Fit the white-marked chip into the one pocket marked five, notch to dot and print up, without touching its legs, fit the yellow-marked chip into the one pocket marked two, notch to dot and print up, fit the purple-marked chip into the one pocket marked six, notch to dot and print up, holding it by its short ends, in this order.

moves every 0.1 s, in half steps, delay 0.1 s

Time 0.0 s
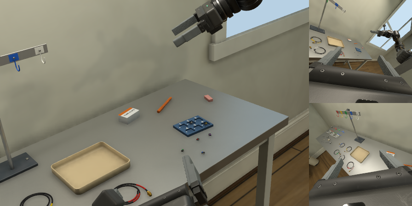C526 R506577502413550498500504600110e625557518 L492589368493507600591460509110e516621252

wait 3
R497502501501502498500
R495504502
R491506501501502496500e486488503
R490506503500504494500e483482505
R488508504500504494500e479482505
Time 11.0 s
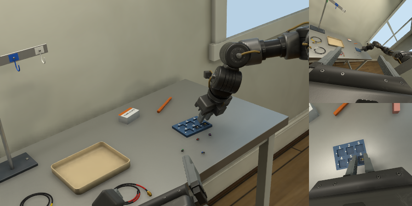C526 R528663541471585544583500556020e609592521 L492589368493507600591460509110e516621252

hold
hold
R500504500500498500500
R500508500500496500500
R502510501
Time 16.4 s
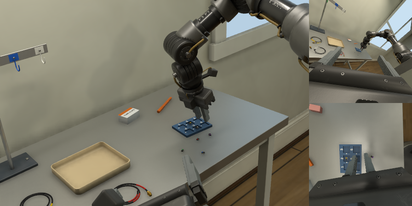C526 R529658532525594522564501423022e556551519 L492589368493507600591460509110e516621252

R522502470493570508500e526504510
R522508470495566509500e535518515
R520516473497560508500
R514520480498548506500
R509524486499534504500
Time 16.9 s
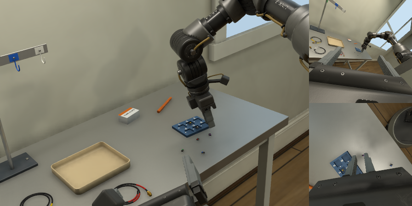C526 R534661525525597504515500401022e563554522 L492589368493507600591460509110e516621252

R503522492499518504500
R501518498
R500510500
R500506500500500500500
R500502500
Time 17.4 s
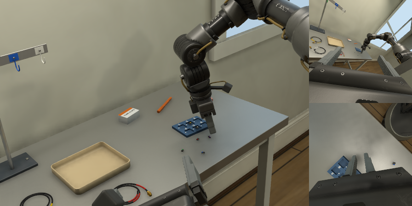C526 R534664524524597501507500400022e563557523 L492589368493507600591460509110e516621252

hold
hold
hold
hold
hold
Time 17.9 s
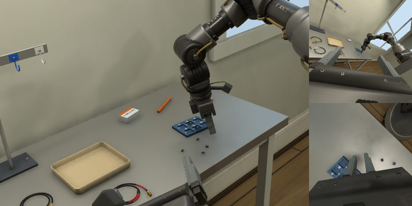C526 R534665524524597501507500400022e563557523 L492589368493507600591460509110e516621253

hold
R498492493500492500500
R495484485500482500500
R493484478500462500500
R493492478500446500500
R491496478500438500500
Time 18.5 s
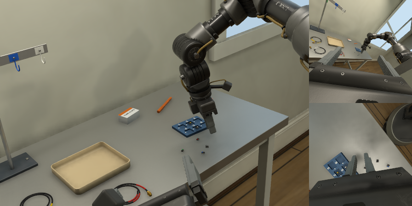C526 R533662521523597507531500405022e562554522 L492589368493507600591460509110e516621252

R491500479500436500500
R492500482500434500500
R494500483500434500500
R492498482500434500500
R490500481500436500500e500498500
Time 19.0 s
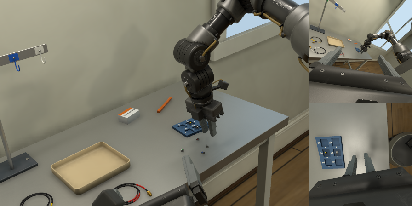C526 R531662516515597519578500437022e559551520 L492589368493507600591460509110e516621253

R491502479500440500500
R491504479500446500500
R491504479500454500500
R494506483500466500500
R496510488499482502500
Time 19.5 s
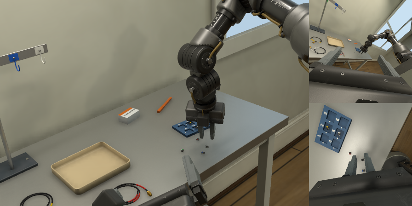C526 R528663511506597524597500477022e557551520 L492589368493507600591460509110e516621253

R498512493499494502500
R499510497
R498506499
R498502499500500500500
hold
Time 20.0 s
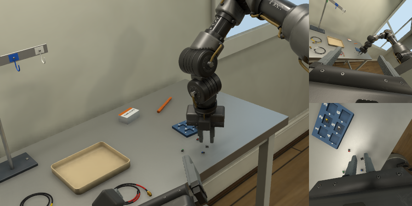C526 R528665510505597524598500480022e556552519 L492589368493507600591460509110e516621252

hold
hold
R502504501493496502500
R502508501484490503500
R502512501475484504500
R500512500471482504500
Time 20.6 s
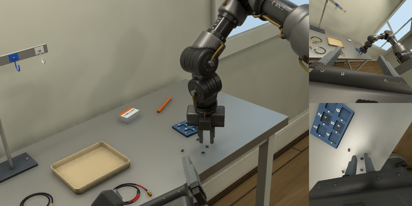C526 R528666510503598517599500484022e564555522 L492589368493507600591460509110e516621252

R498510499475484504500
R498508499482488502500
R499506497489492500500
R499506497
R500504500
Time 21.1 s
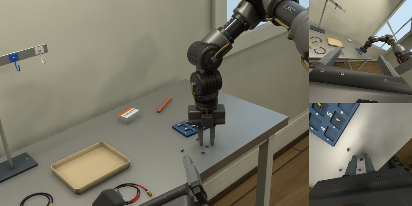C526 R528668510500600500600500495022e572559525 L492589368493507600591460509110e516621252

hold
R500502500
hold
R500500500500500500486
hold
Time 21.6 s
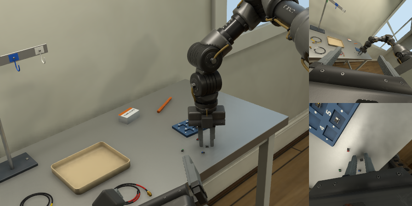C526 R528669510500600500600500495022e572559525 L492589368493507600591460509110e516621253

hold
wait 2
R500500500500500500497
hold
hold
R500480500
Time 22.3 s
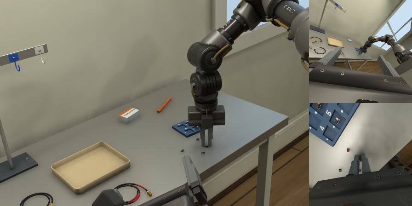C526 R528669510500600500600500495009e572560525 L492589368493507600591460509110e516621252

R501460509502498501500
R500458534510486502500
R501470560522470499500
R499484572530460500500e518502502
R498492570533456504500e528512504
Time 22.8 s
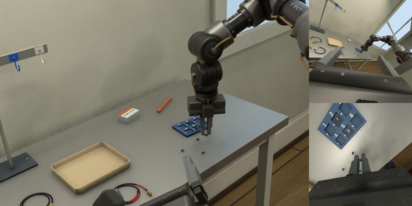C526 R528661520498599512599500513009e578559526 L492589368493507600591460509110e516621252

R497498565533456508500e533508504
R498496563534456511500e526474499
R499498561532458512500
R500498558527462512500
R501500554521470512500
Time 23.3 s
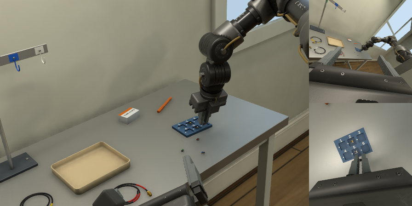C526 R527661535481592535588500548009e583554525 L492589368493507600591460509110e516621252

R502502548516478510500
R501506532508488507500
R501510515
R500508504
R500506500500500500500
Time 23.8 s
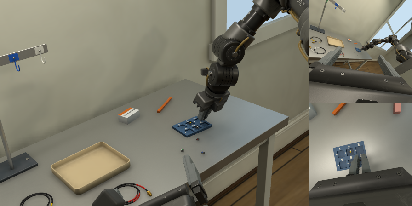C526 R527663543473588539583500556009e585551525 L492589368493507600591460509110e516621253

hold
hold
hold
R500500500505500504500
R498500499511500506500
R500502500519500511500
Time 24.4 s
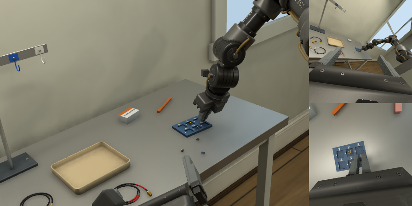C526 R527663543472586542583500556009e585552525 L492589368493507600591460509110e516621253

R500502500523500517500
R501502498528500521500
R498500499530498522500
R499500497530498522500
R499502497528500521500
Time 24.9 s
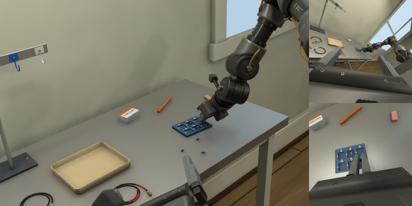C526 R527663542458569559582500557009e586559526 L492589368493507600591460509110e516621253

R500502500527500519500
R498500499525500518500
R499498502524500515500
R503500503524500515500
R502500505525500518500
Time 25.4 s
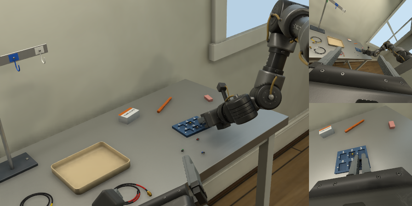C526 R527664542450549572582500557009e592582526 L492589368493507600591460509110e516621252

R499500502522500517500
R499500504517500511500e531586473
R497502503512500507500
R500504504
R497500503503500503500
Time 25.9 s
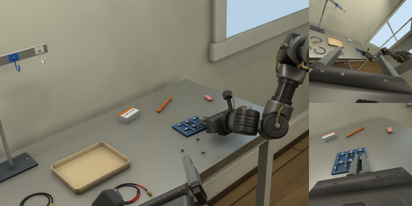C526 R528665543447536577582500557009e598600521 L492589368493507600591460509110e516621253

R497500503e510508495
hold
R499500502
hold
hold
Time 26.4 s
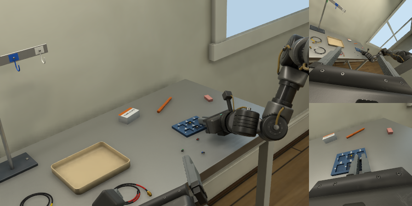C526 R527665543447535577583500556009e599601520 L492589368493507600591460509110e516621253

R500500500500500500508
hold
hold
hold
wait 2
R498500499493498495500
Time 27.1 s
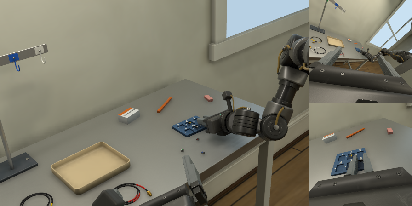C526 R527665543447535577583500556017e599601520 L492589368493507600591460509110e516621252

R498498499486498491500
R497498501481500487500
R496500499476500485500
R496498499475498482500
R502498501475500482500
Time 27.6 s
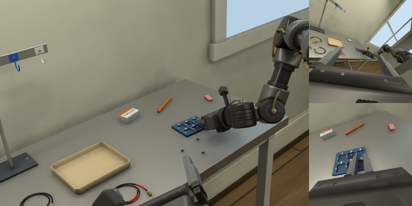C526 R526665543450550571582501557017e590576526 L492589368493507600591460509110e516621253

R504498500475500482500
R506500500472500479500e458402493
R504502501469500476500
R504504501467502475500
R502502501468502477500
